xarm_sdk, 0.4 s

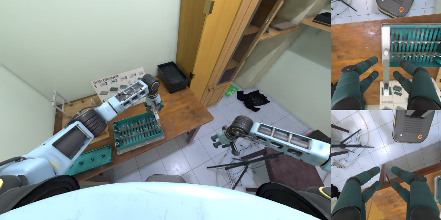R 334 -300 209, 0 0 -100, -9 100 0, 22, tips 19 -19 131, 19 19 131, -19 19 131, -19 -19 131. L 533 84 253, 1 0 -100, -37 93 -1, 32, tips 19 24 131, 19 -24 131, -19 -24 131, -19 24 130. Base. Camera 126 1 835, 57 2 -82, 3 -100 0
right.set_servo_cartesian([333.8, -299.9, 208.6, -180.0, 0.1, -175.0])
right.set_gripper_position(166)
right.move_thumb(18.6, -19.0, 131.1)
right.move_index(18.6, 18.9, 130.9)
right.move_middle(-18.6, 19.2, 130.9)
right.move_ring(-18.6, -18.9, 130.8)
left.set_servo_cartesian([533.3, 83.5, 252.7, -179.6, 0.5, -158.5])
left.set_gripper_position(243)
left.move_thumb(18.7, 24.0, 131.1)
left.move_index(18.6, -24.1, 130.6)
left.move_middle(-18.6, -24.4, 131.0)
left.move_ring(-18.6, 24.2, 130.5)
base.move(0.0, 0.0, 0.0)

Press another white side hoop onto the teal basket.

right.set_servo_cartesian([333.7, -300.0, 208.6, -179.9, 0.1, -175.0])
right.set_gripper_position(167)
right.move_thumb(18.6, -19.0, 130.3)
right.move_index(18.6, 19.6, 130.9)
right.move_middle(-18.6, 19.4, 130.9)
right.move_ring(-18.6, -19.7, 130.8)
left.set_servo_cartesian([533.0, 86.3, 296.6, -179.6, 0.4, -158.4])
left.set_gripper_position(268)
left.move_thumb(18.7, 25.8, 130.8)
left.move_index(18.6, -26.0, 130.6)
left.move_middle(-18.6, -26.4, 131.0)
left.move_ring(-18.6, 25.1, 130.5)
base.move(0.1, 0.1, 0.0)
